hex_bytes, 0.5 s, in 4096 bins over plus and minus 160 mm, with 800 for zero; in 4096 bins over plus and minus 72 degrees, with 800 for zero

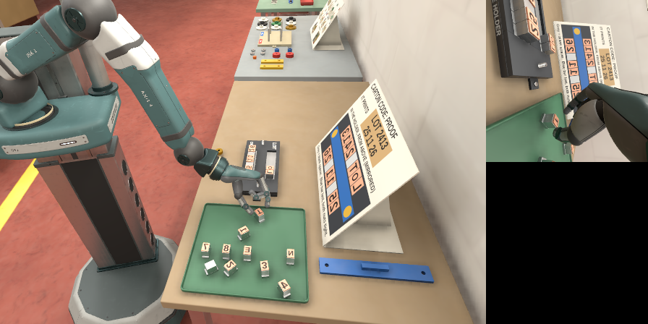R 10 619 563, 32 81 -50, 93 -18 32, 19, tips 15 23 124, 16 71 125, 7 43 74. Base. Camera 671, -3 63 77, 100 5 0

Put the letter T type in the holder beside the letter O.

7EB80180A86CA59B2ACC9800800800800800800800800800800800800
